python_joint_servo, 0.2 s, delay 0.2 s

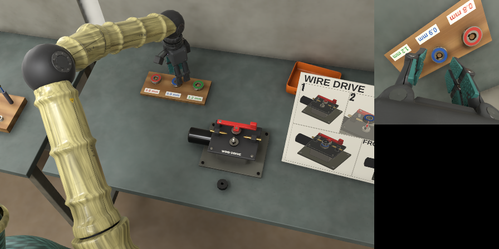R joints 128 -13 -38 88 44 -60 26, 817 -397 915, -1 0 -100, 94 35 -1, 50. Torso joints 529. Base. Camera -187 -439 2084, 56 2 -83, -10 -99 -10
arm.servo_j([2.236, -0.232, -0.661, 1.533, 0.759, -1.040, 0.457])
arm.gripper.move(0.050)
torso.move(0.529)
base.move(0.000, 0.000, 0.000)

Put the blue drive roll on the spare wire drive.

arm.servo_j([2.202, -0.230, -0.656, 1.546, 0.789, -0.997, 0.731])
